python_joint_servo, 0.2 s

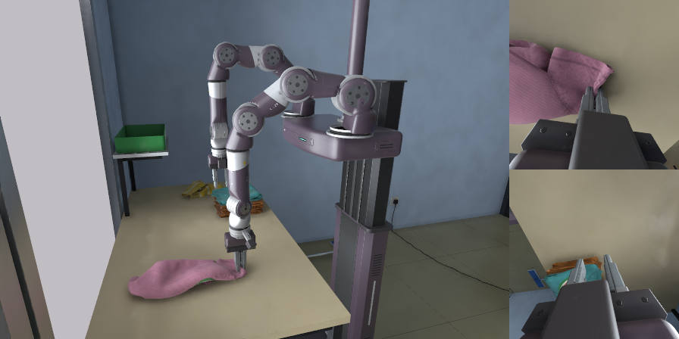R joints 7 47 29 105 -102 0 5, 370 -227 201, -1 0 -100, 100 0 -1, 36. L joints -19 80 35 66 41 0 -112, 365 86 16, 0 0 -100, -100 0 0, 7. Torso joints 957. Base. Camera 556 961 639, -25 -92 -30, -96 27 0
right.servo_j([0.121, 0.812, 0.501, 1.833, -1.775, -0.001, 0.084])
right.gripper.move(0.036)
left.servo_j([-0.330, 1.392, 0.606, 1.147, 0.709, -0.008, -1.953])
left.gripper.move(0.007)
torso.move(0.957)
base.move(0.000, 0.000, 0.000)

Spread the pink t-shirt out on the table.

right.servo_j([0.121, 0.814, 0.498, 1.834, -1.775, -0.001, 0.084])
left.servo_j([-0.331, 1.404, 0.584, 1.159, 0.710, -0.008, -1.953])
left.gripper.move(0.000)
